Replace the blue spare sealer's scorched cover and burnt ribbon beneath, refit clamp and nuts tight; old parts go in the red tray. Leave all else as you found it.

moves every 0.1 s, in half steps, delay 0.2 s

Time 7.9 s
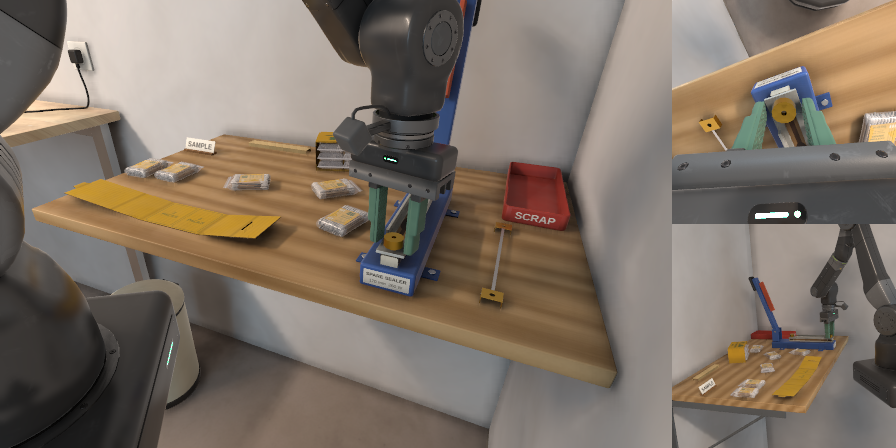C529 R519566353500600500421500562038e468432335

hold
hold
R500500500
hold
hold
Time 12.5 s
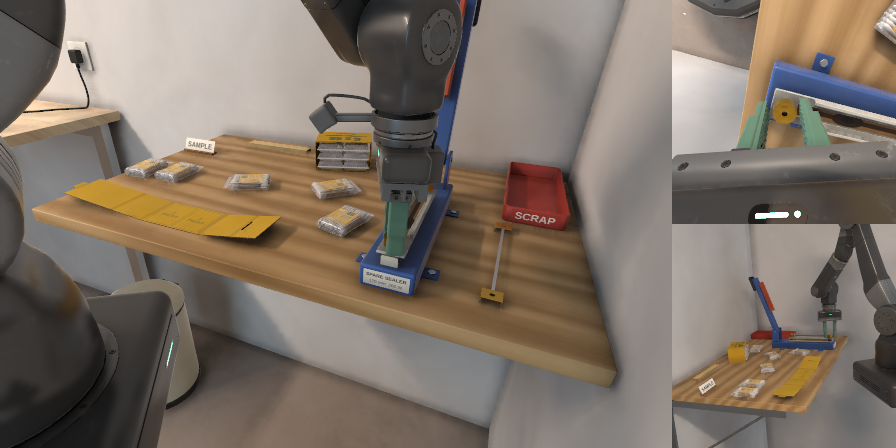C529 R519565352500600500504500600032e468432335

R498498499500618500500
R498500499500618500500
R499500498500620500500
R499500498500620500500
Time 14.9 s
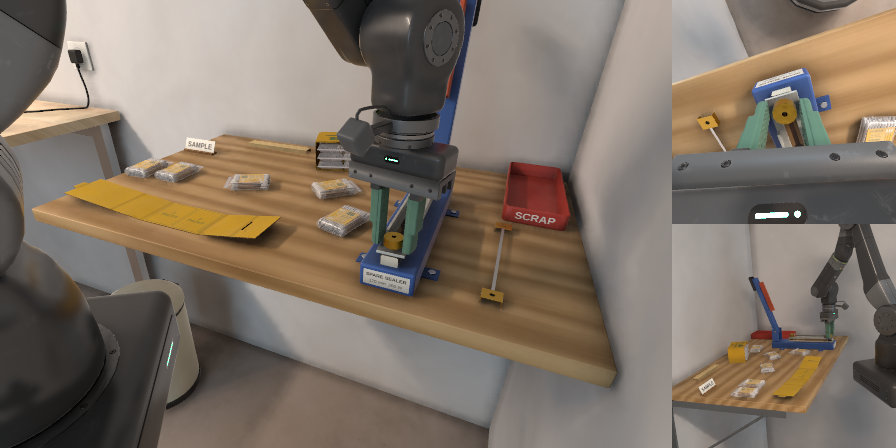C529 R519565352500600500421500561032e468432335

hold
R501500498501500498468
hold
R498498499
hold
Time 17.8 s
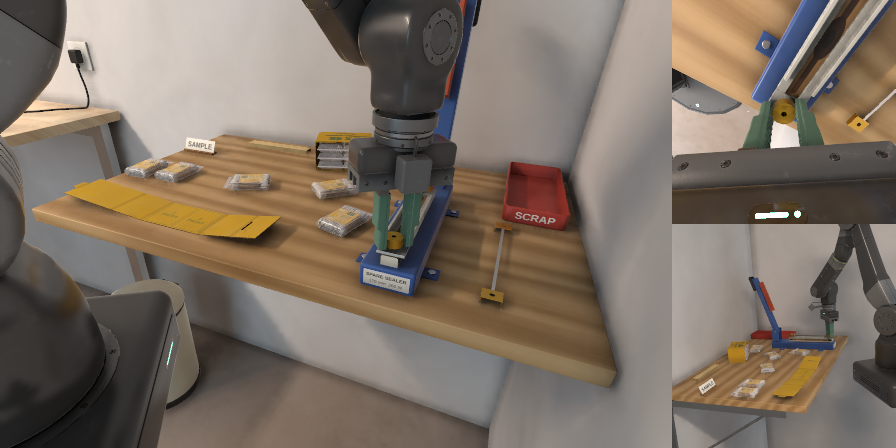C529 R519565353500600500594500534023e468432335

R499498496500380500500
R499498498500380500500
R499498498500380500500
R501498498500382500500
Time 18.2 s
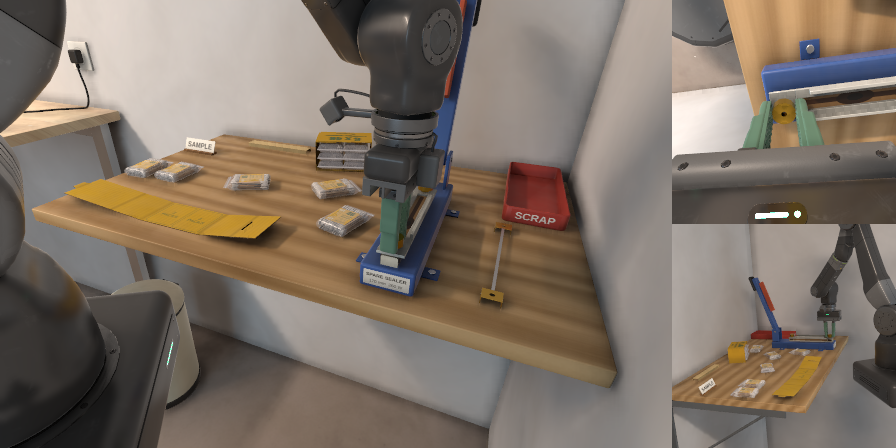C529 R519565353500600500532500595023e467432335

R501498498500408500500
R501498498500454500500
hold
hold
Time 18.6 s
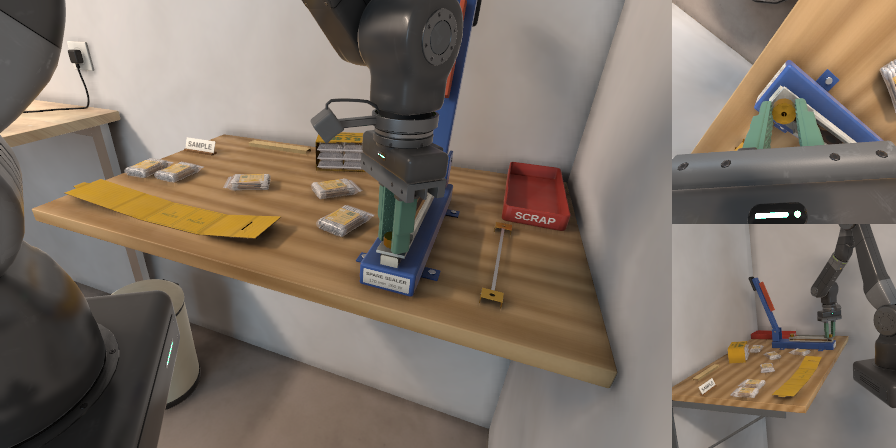C529 R519565353500600500460500592023e468432334

R501498498500502500510
R501498498500502500509
hold
hold
R498500499500508500500
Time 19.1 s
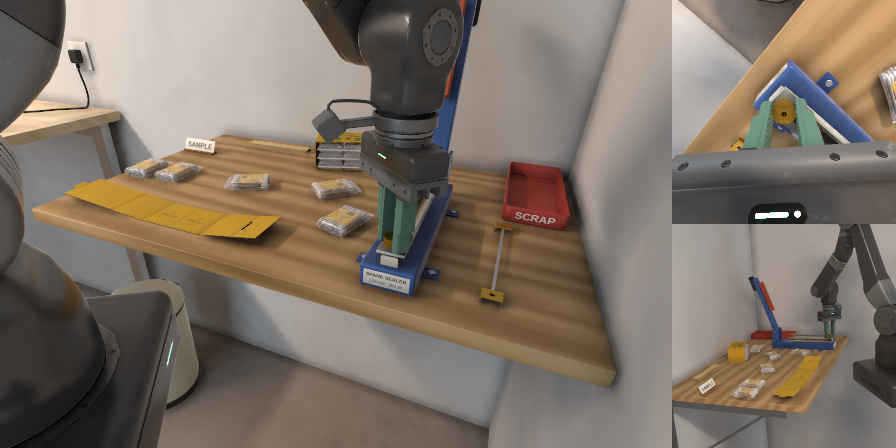C529 R519565353500600500458500591023e468432334

R498500499500550500500
R499498498500594500500
R499498498500614500500
R498498499500618500500
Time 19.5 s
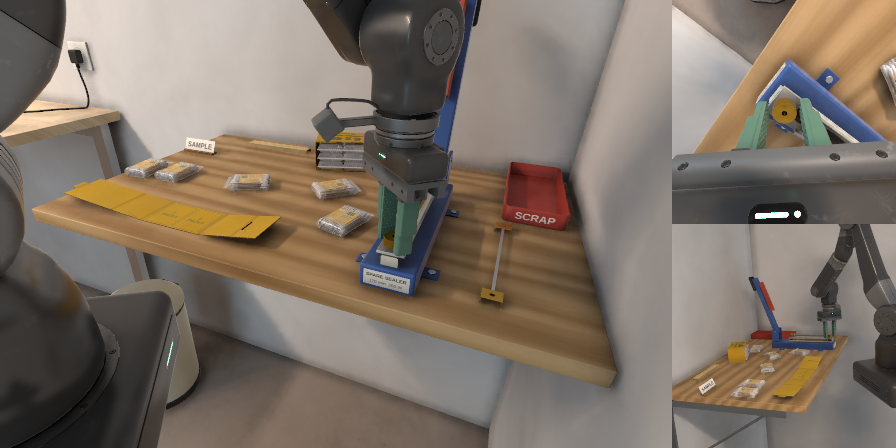C529 R519565353500600500473500596032e468432335

R498500499498620499500
R498500499498620499500
R498500499500618500500
R499498498500618500500
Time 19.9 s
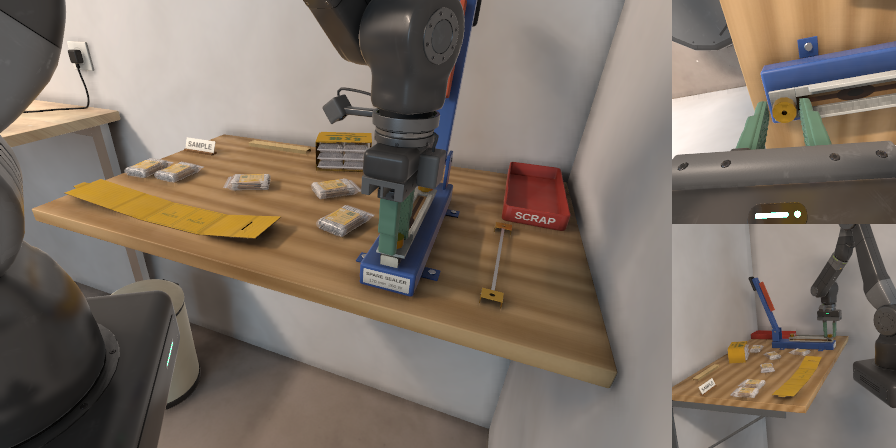C529 R519565352500600500557500582032e468432335

R499498498500620500500
R498498499500620500500
R498500499500618500500
R500500500500618500500
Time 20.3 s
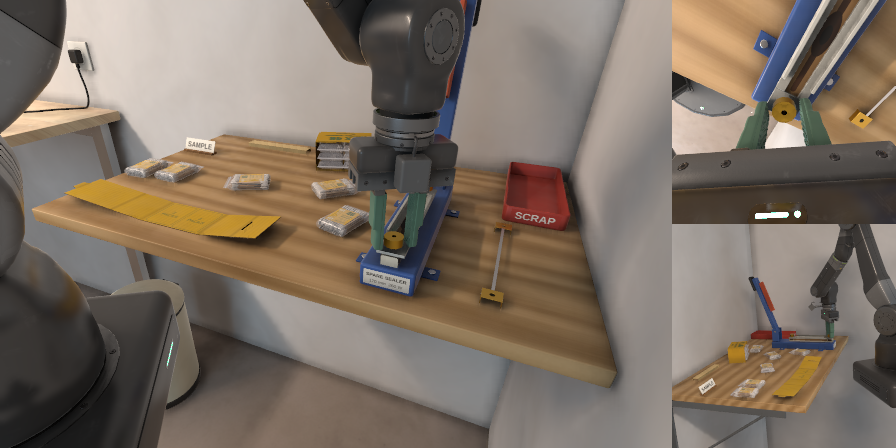C529 R519565352500600499600500507032e468432335

R501500498500620500500
R499498498500620500500
R498498499500618500500
R498498499500618500500
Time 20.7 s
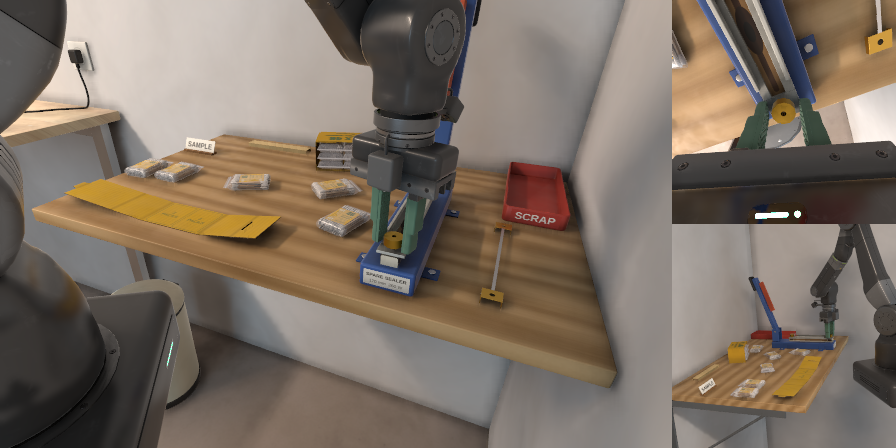C529 R519565352499600500568500427032e468432335

R498500499500620500500
R499500498500620500500
R499498498500618500500
R498498499500618500500
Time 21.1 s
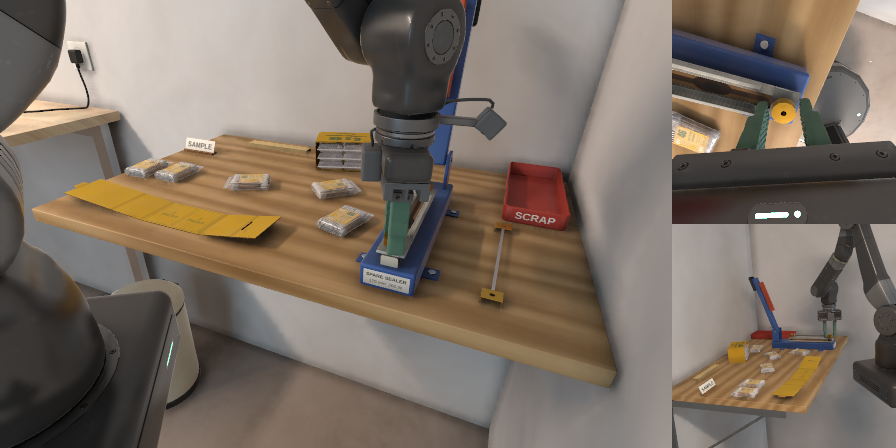C529 R519565352499600500485500401032e468432334

R498498499500618500500
R500500500500618500500
R501500498500620500500
R499500498500620500500
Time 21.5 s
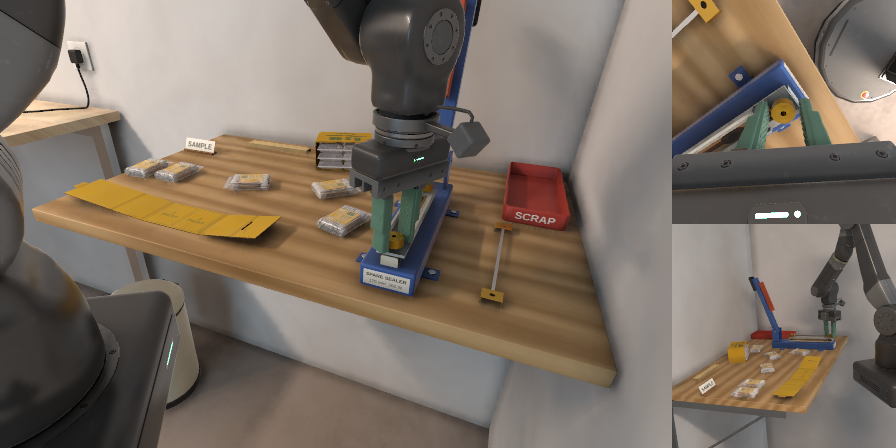C529 R519565352500600501414500449032e468432334

R498498499500618500500
R498498499498610499500
R498498499498570499500
R498500499500526500500
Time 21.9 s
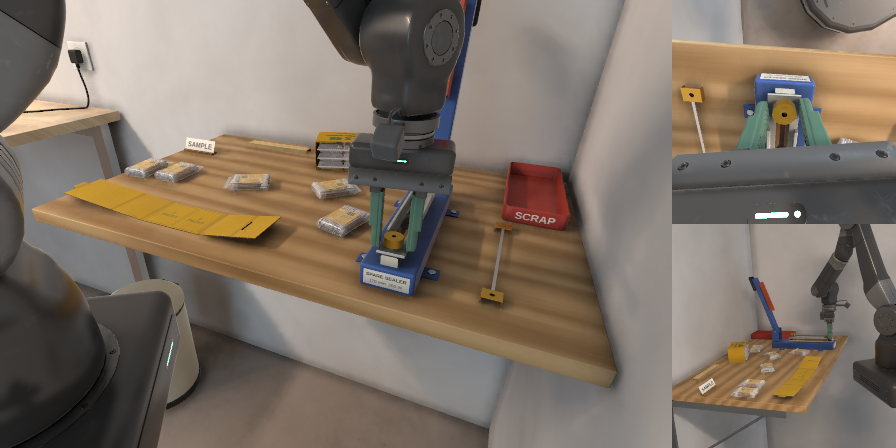C529 R519565352500600501406500535032e468432334

hold
hold
R501498498501500498468
hold
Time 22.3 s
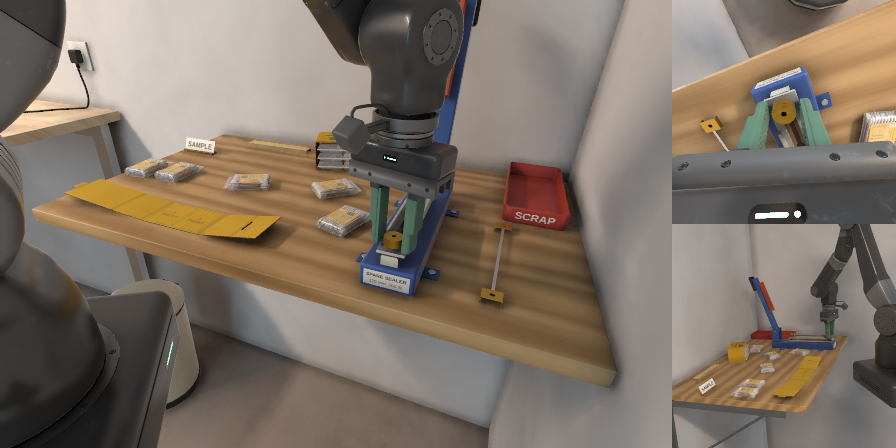C529 R519565353500600500422500562032e468432335

hold
hold
R499500498500490500500
R499498498500450500500
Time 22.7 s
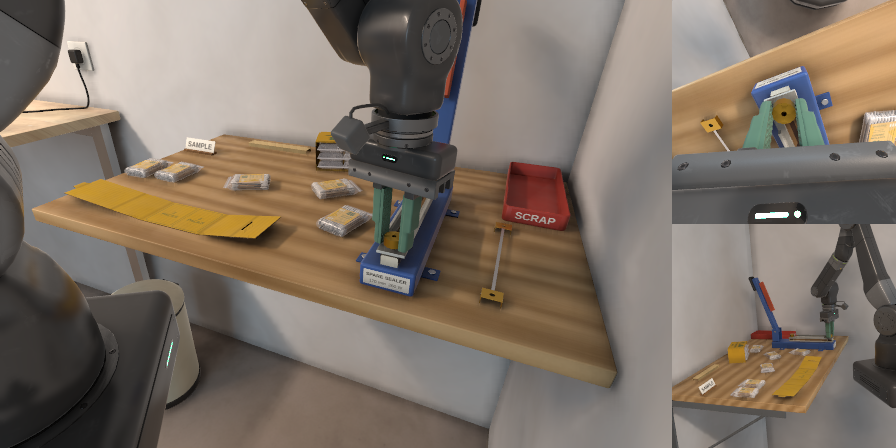C529 R519565352501600500422500563023e467432334

R499498498500406500500
R499498498500386500500
R498498499500382500500
R498498499500380500500
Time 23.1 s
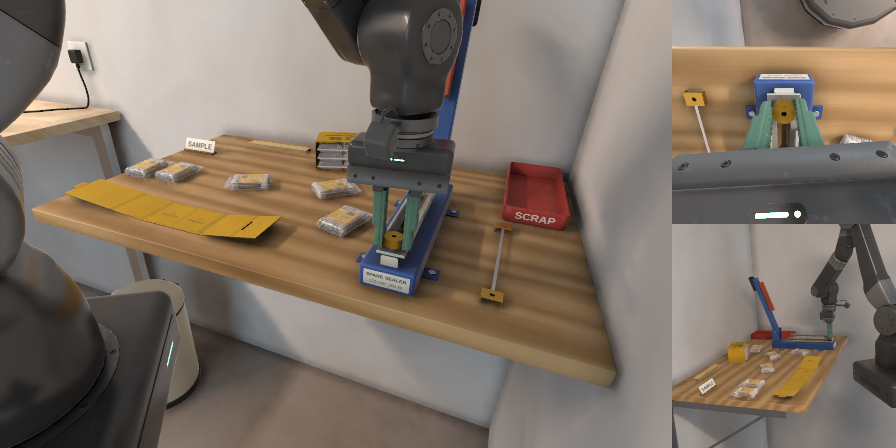C529 R519565352500600500402500520023e467432334

R498498499500380500500
R499498498500380500500
R499498498500382500500
R499498498500382500500
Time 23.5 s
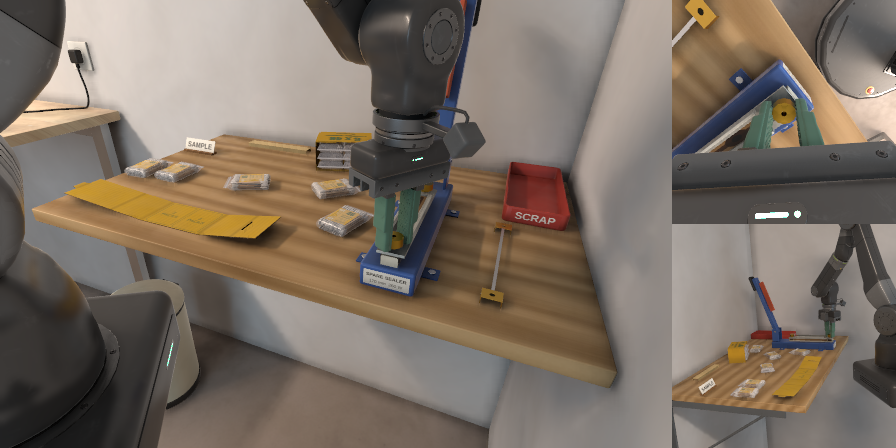C529 R519565353500600501423500436023e467432334

R499498498500380500500
R499498498500380500500
R499500498500382500500
R497498497500382500500
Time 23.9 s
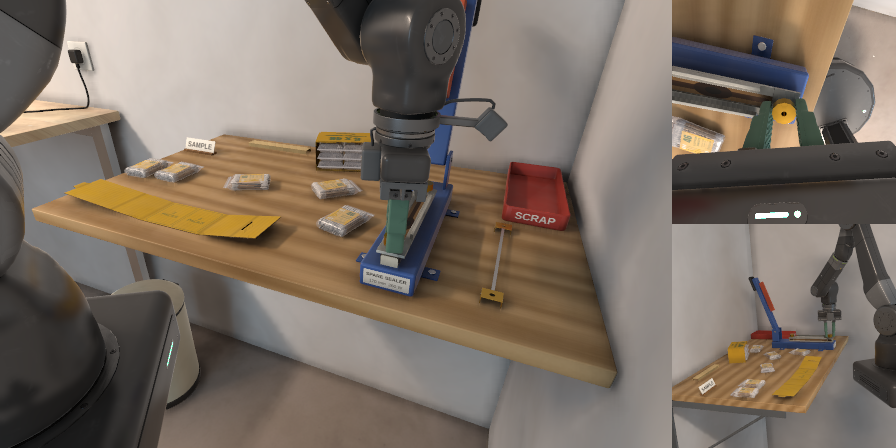C529 R519565353500600500502500400023e468432334

R497498497500380500500
R497498497500380500500
R499498498500380500500
R499498498500380500500
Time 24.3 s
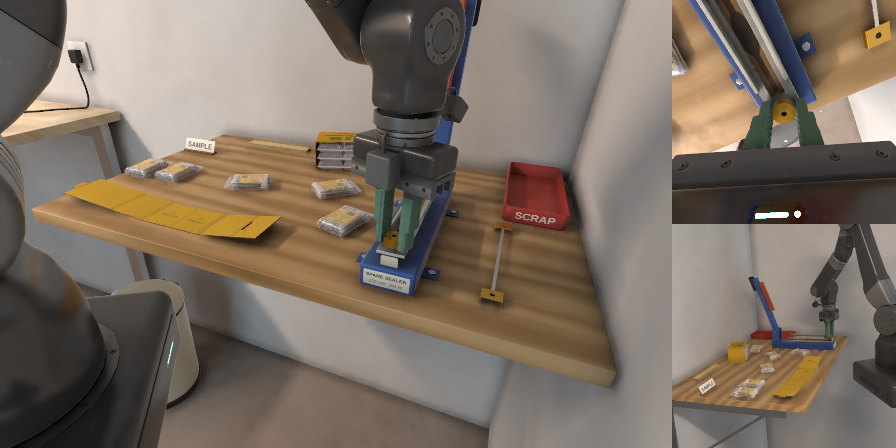C529 R519565353500600500579500439023e468432334

R499498498500382500500
R499498498500382500500
R499498496500380500500
R499498496500380500500
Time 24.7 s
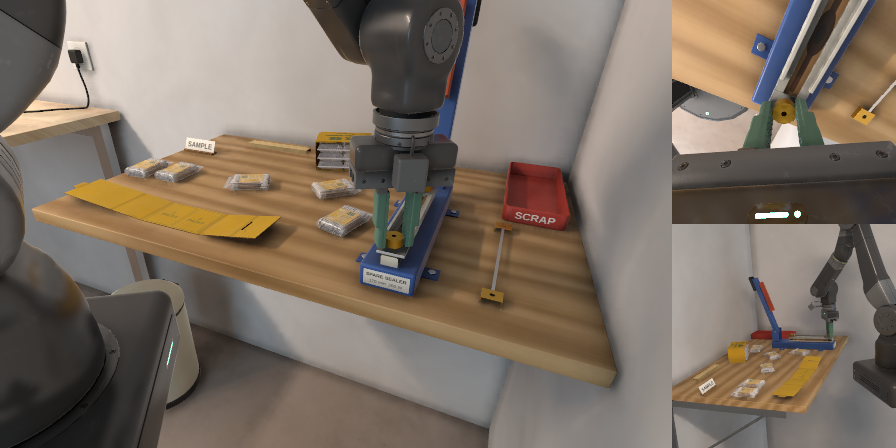C529 R519565353500600500599500512023e468432335

R499498498500382500500
R499498498500382500500
R499498498500380500500
R501498498500380500500
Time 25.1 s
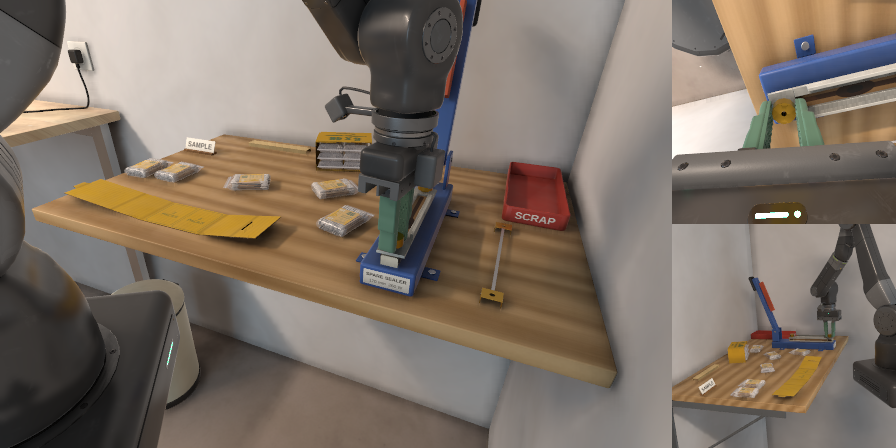C529 R519565353500600500543500590023e467432334

R501500498500390500500
R501500498500430500500
hold
hold
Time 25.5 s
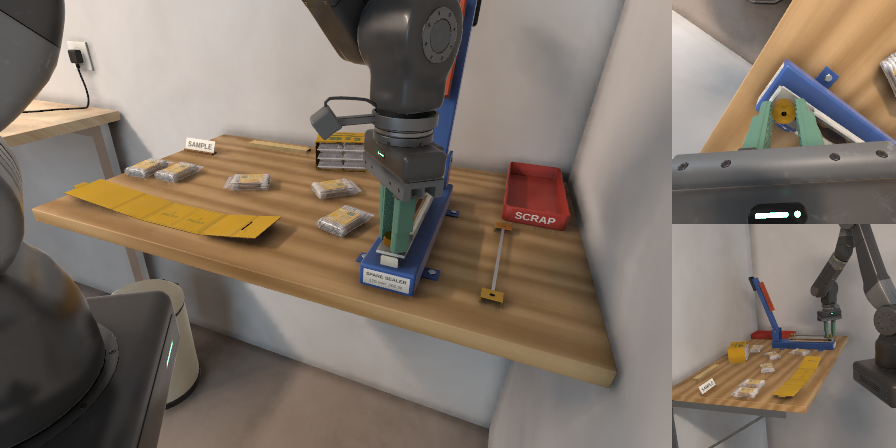C529 R519565353500600500463500593023e467432334

hold
R501500498500500500510
R501500498500500500509
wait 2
R498498499500524500500
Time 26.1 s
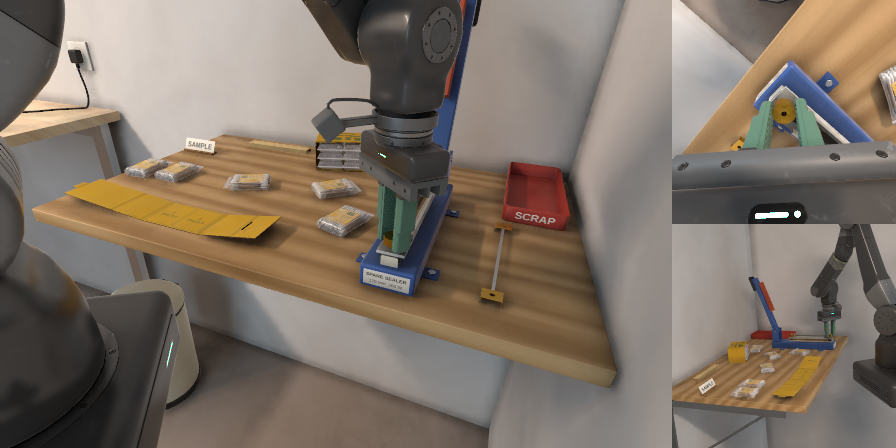C529 R519565353500600500458500591029e467432334

R498498499500566500500
R498498499500596500500
R499500498500606500500
R499500498500606500500
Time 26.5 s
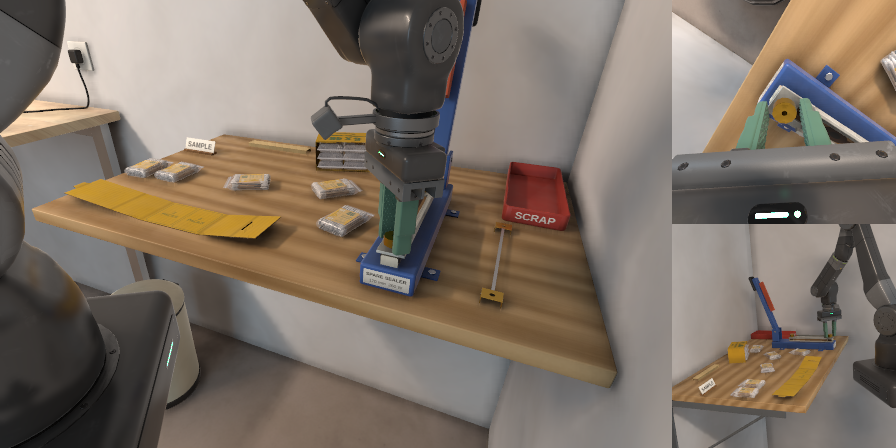C529 R519565352500600500471500596032e467432334

R498498499500604500500
R498498499500604500500
R498498499500606500500
R499500498500606500500
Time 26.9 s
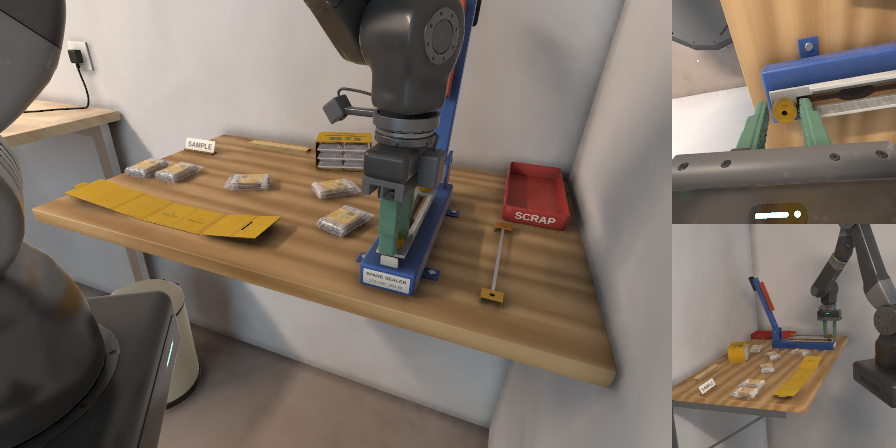C529 R519565352500600500547500588032e468432334

R499500498500606500500
R498500499500582500500
R498498499500540500500
hold
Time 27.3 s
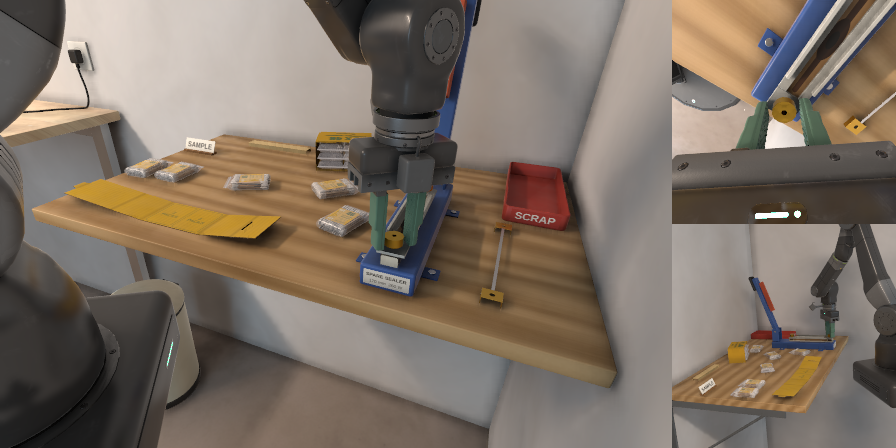C529 R519565352500600500598500519032e468432334

hold
hold
R500500500500500500467
hold
hold
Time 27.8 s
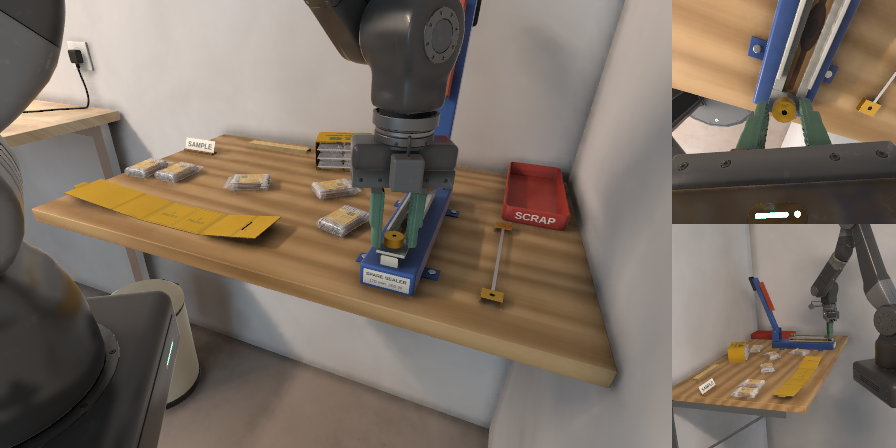C529 R519565352500600500600500501032e467432334

R499498498
hold
hold
R499498498500476500500
R498498499500434500500
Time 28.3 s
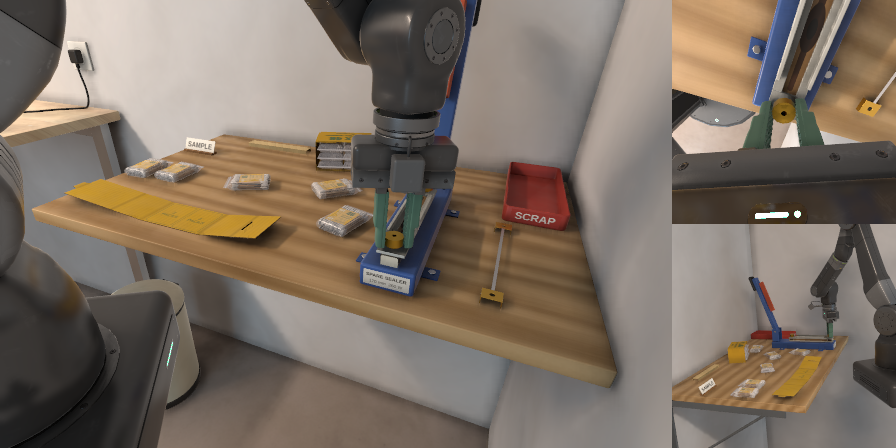C529 R519565353500600500600500501023e468432334

R498498499500404500500
R498498499500396500500
R498498499500394500500
R498498499500394500500
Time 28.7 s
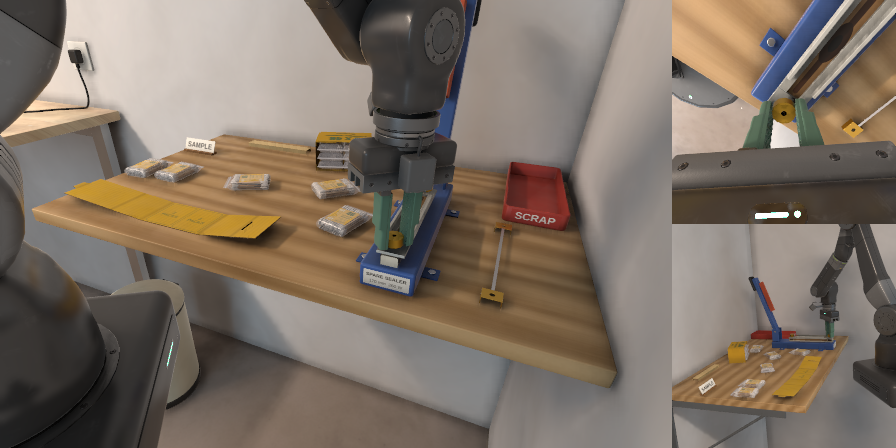C529 R519565353500600500591501542023e468432335

R498498499500394500500
R498498499500394500500
R498498499500394500500
R498498499500396500500
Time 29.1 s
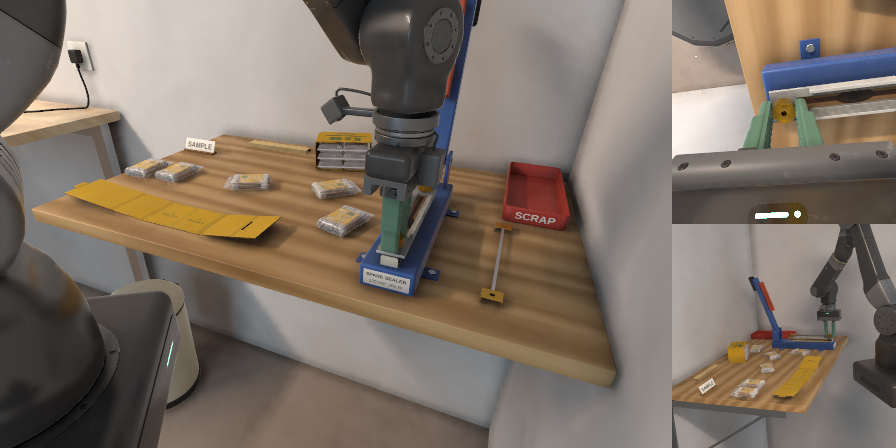C529 R519565353500600499534501594023e467432335

R501496498500418500500
R501494498502460501500
R498494499
R498496499
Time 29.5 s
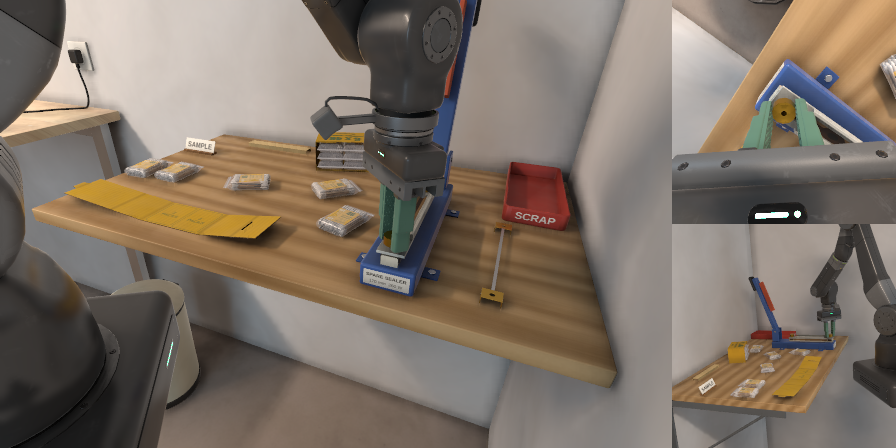C529 R519565353500600499463501593023e467432335

hold
hold
R499484498
R498468499500504500500
R493466504500524500500
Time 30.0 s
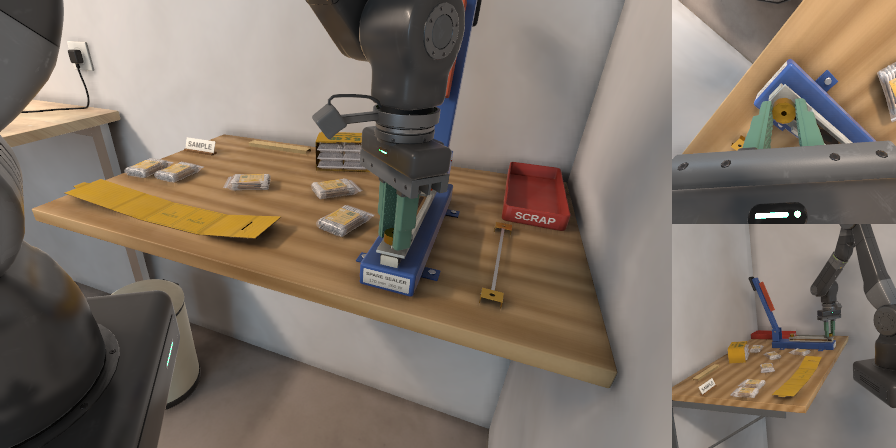C529 R519564353500600500459500591023e467431334

R487474509500550500500
R479484515500576500500
R473490521500594500500
R467496526500600500500
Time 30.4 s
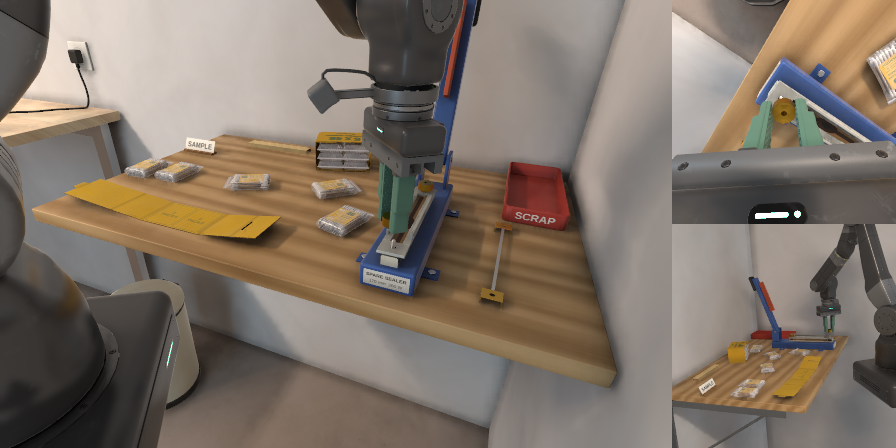C529 R518558354500600500477500597023e462429331

R467498526500600500500
R467498526500602500500
R470498524500602500500
R470498522500602500500
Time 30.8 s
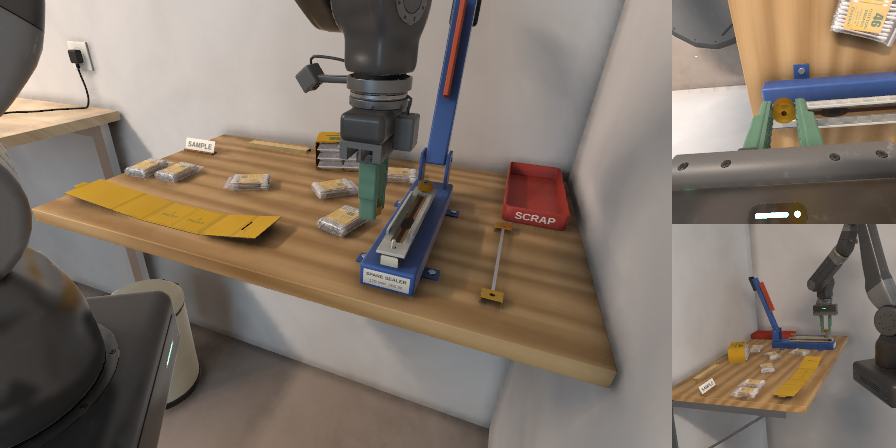C529 R513557358500600500538500592023e458428332

R470500522500604500500
R473502521500604500500
R475506520502600501500
R478514516502588501500
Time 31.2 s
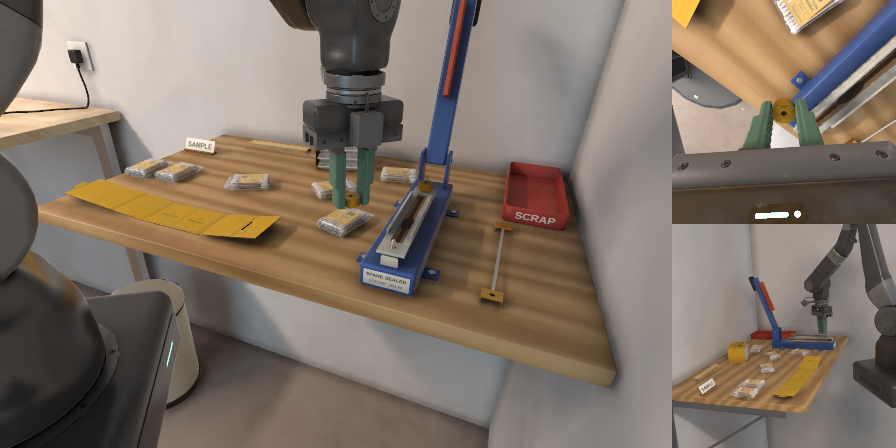C529 R505557364500600499595500530023e454427333

R479524513499570502500
R484548510499540502500
R492570506
R497572503
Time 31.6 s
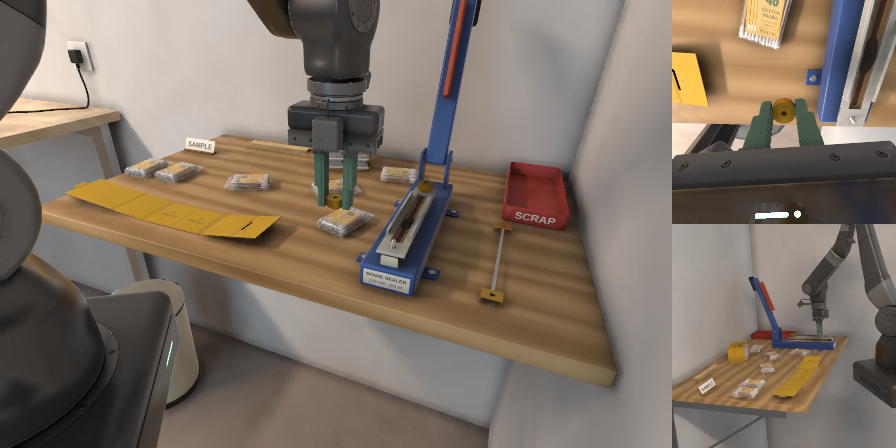C529 R500560368500600499594500467023e454428337

R498562499
R499544498
R499530498
R499514498
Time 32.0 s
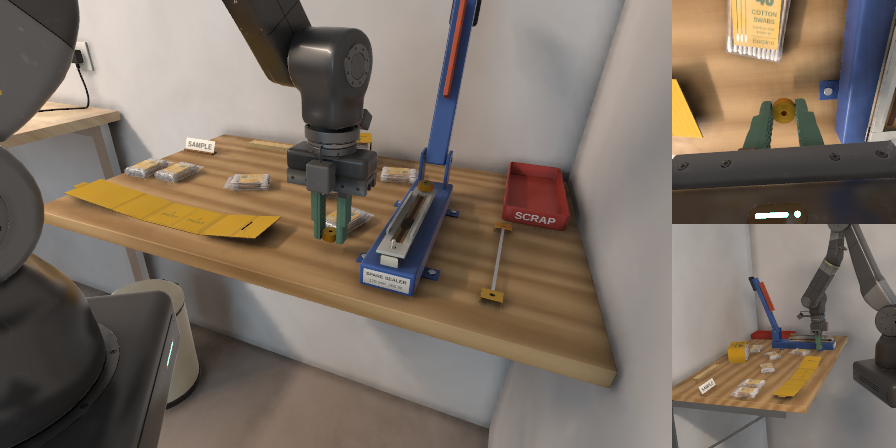C529 R499575370499600499592501461023e462435348

hold
hold
R499500498501502498515
hold
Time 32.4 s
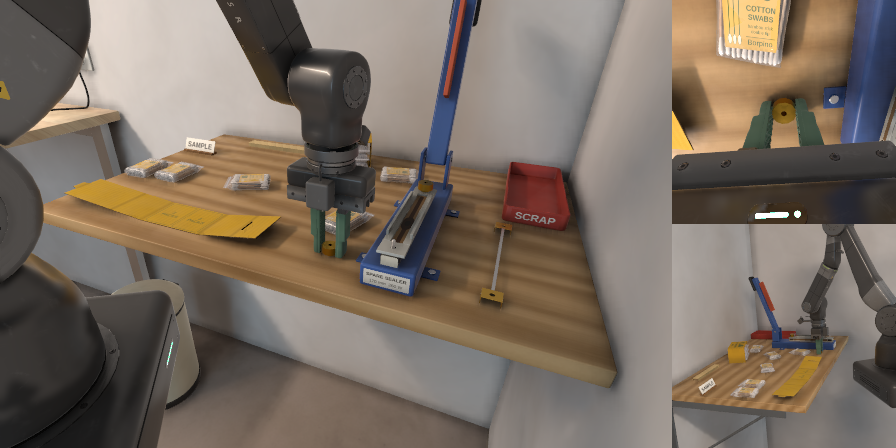C529 R499579369499600500592501461023e465437351

R499500498500500500500
hold
hold
R500498500
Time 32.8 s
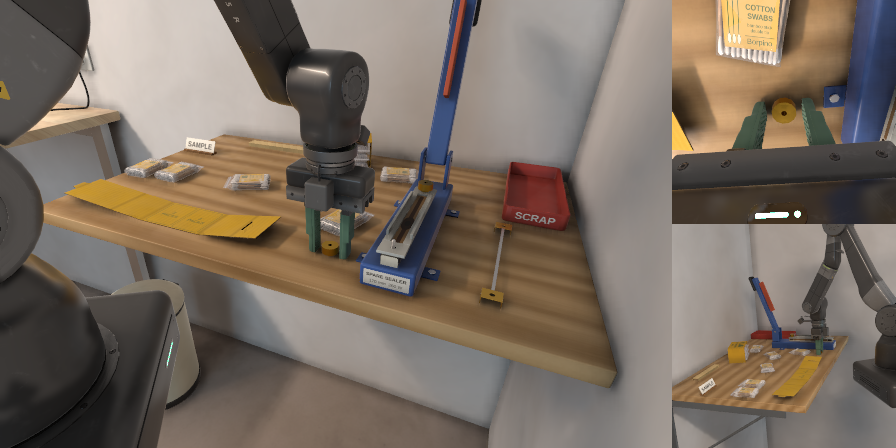C529 R499579369500600500592500461038e464437351

R500482500
R501452498
R501422498
R504406501
R512418508500518500500
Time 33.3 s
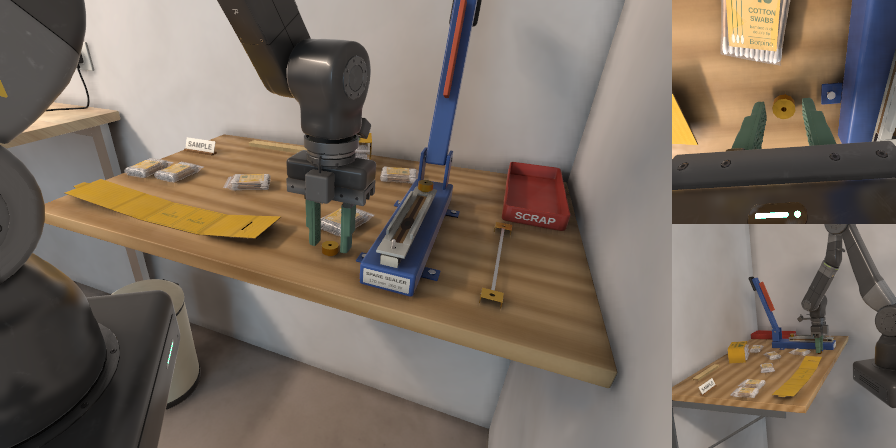C529 R499577370500600499592500461038e462434347

R526446518500552500500
R538474526500582500500
R547492533500596500500
R550498536500602500500
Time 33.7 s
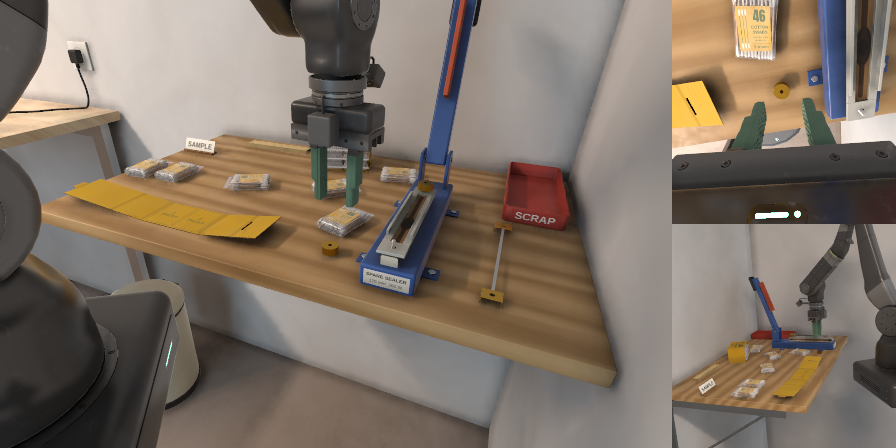C529 R502558372500600500584500445038e454428337

R553500539500606500500
R554500537500606500500
R554500537500606500500
R552498536501606498500
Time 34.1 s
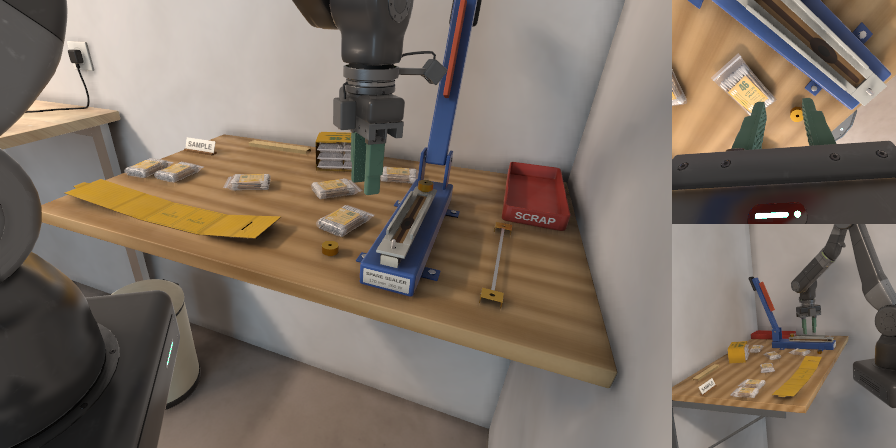C529 R513557380500600500523500403038e460432342

R552498536501604498500
R554498537502604499500
R554500537502604501500
R552502536500600500500
